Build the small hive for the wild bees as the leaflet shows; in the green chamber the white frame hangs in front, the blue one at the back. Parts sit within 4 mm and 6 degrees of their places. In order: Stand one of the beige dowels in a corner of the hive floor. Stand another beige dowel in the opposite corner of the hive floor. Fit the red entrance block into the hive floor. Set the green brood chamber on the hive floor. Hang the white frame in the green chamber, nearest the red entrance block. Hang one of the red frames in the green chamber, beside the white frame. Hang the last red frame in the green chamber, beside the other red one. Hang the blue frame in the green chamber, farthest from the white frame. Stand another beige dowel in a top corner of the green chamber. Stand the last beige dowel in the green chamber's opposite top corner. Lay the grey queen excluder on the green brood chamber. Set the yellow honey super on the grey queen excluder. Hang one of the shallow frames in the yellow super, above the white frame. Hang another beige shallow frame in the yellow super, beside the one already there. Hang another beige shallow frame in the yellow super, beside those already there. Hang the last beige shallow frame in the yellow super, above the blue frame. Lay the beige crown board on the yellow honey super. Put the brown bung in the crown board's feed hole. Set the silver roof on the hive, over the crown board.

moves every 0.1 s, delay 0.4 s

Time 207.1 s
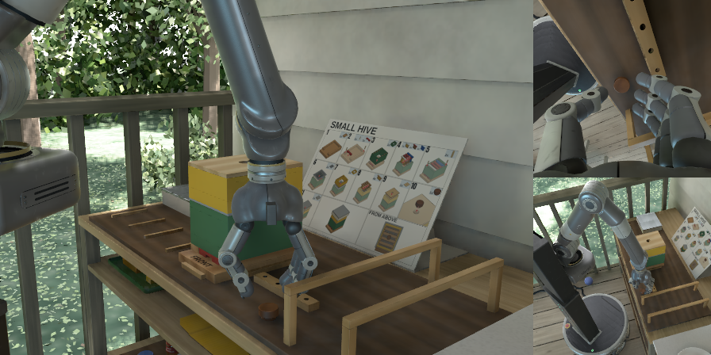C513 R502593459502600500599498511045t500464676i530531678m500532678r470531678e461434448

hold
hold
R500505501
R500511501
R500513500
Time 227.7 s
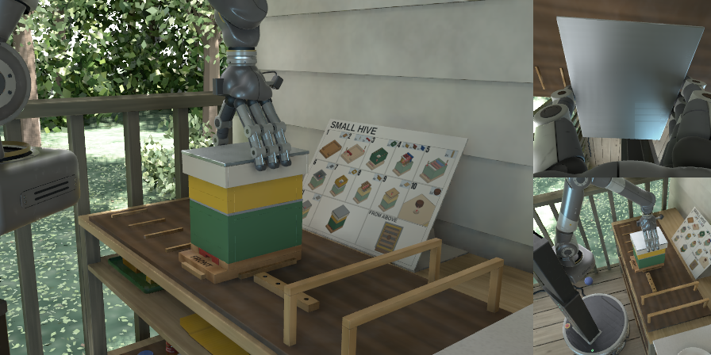C513 R489550526501600501561500421153t500413676i530599674m500599674r470599674e432422468

Rt500515504i500493503m500493503r500491504
Rt500499499i500504497m500503497r500503498
Rt500482491i500511493m500514491r500510493
Rt500475486i500518488m500512492r500517488
Rt500476485i500515489m500515489
Rt500482488i500509493r500510493
Rt500488491i500504497r500505496
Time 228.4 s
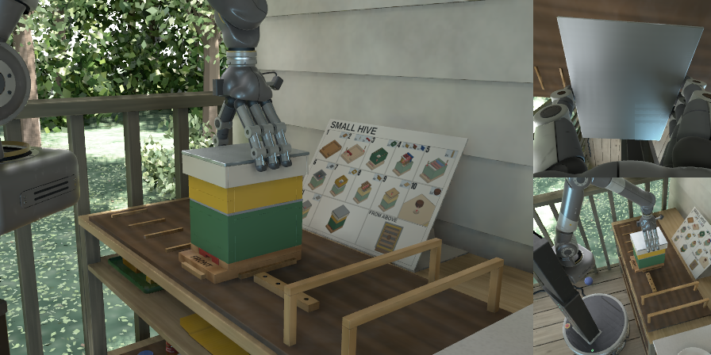C513 R489551525501600501561500421153t500412675i530600673m500600673r470600673e432423468

hold
R500499500
R500494500
R499486500
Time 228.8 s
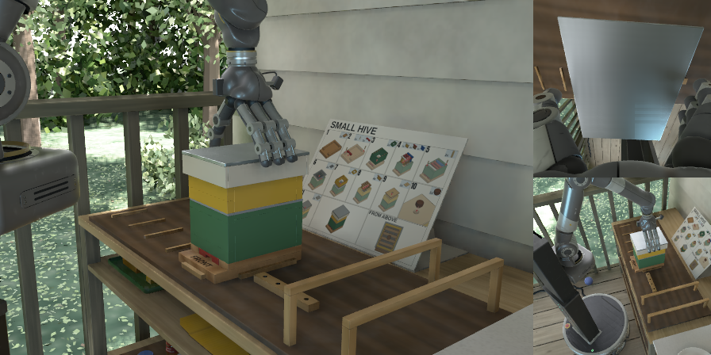C513 R489551525501600501561500421153t500388661i530617661m500616662r470616662e432422468

R498475499
R496468497
R490469493
R484475488499500501500
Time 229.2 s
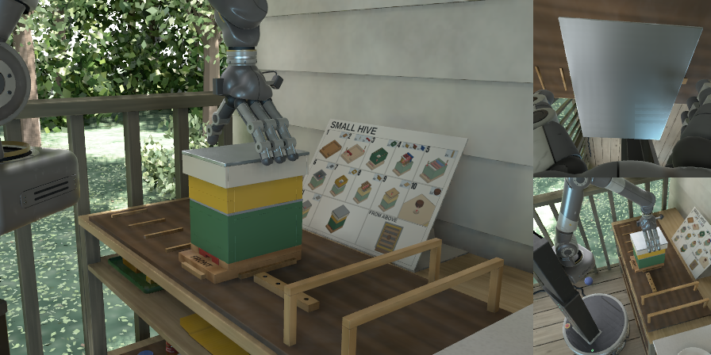C513 R489550526501600501561500421153t500381656i530619660m500617661r470618660e432422468

R484483488
R488491492499500501500
R493496495
R497498498
